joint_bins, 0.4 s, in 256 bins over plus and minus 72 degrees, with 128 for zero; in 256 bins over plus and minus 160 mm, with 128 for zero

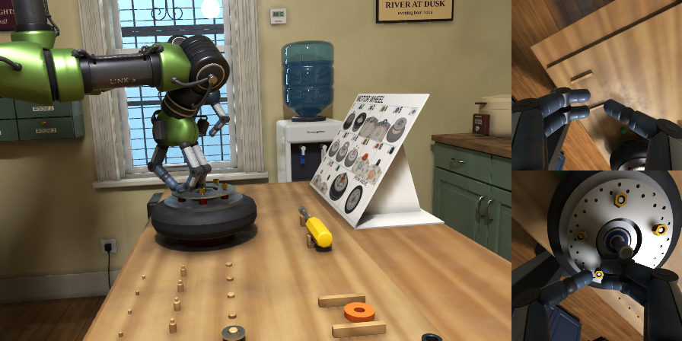R joints -22 4 89 36 -113 66, 402 -23 109, 0 0 -100, 82 -57 0, 9, tips 0 -13 129, 12 13 130, -12 12 131. L joints 30 -5 109 34 -83 123, 445 361 169, 0 0 -100, 87 -49 0, 16, tips 0 17 129, 12 -16 131, -12 -15 131. Torso joints 837. Base. Camera 486 -800 284, 7 98 -18, 100 -8 -4

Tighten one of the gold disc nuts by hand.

128 128 128 128 128 128 0 128 132 128 128 124 128 128 124 128 128 128 128 128 128 128 33 128 128 128 128 128 128 128 128 128 128 128 128 128
